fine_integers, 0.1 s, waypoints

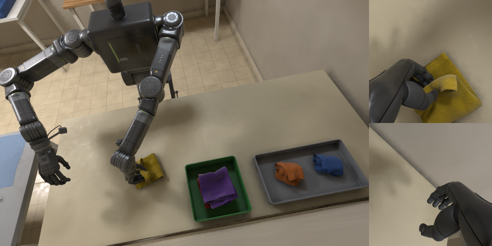R 539 -354 152, 16 3 -99, 97 20 16, 47, tips 15 16 124, 21 78 125, 4 78 125, -13 78 121, -28 80 109. L 545 -50 35, -15 51 -85, -24 81 53, 10, tips 17 -39 123, 21 -63 126, 4 -63 125, -13 -60 122, -28 -61 109. Base. Camera 824 210 910, -50 -2 -87, 14 99 -10
53943,-35393,15250,19187,23459,1943,4652,1500,1604,12413,2095,7760,12536,383,7752,12507,-1280,7812,12147,-2798,7988,10913,54546,-4993,3473,4193,-29194,-8349,981,1696,-3853,12267,2130,-6348,12555,417,-6321,12506,-1280,-6024,12187,-2763,-6116,10946,0,0,0

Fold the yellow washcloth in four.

53944,-35411,15281,19225,23527,1775,4668,1509,1580,12413,2092,7804,12537,389,7644,12500,-1277,7831,12150,-2790,7917,10910,54600,-5015,3622,4217,-29180,-8354,3787,1489,-1983,12425,2128,-7220,12549,422,-7107,12498,-1260,-7135,12188,-2731,-7326,10955,2,-11,0
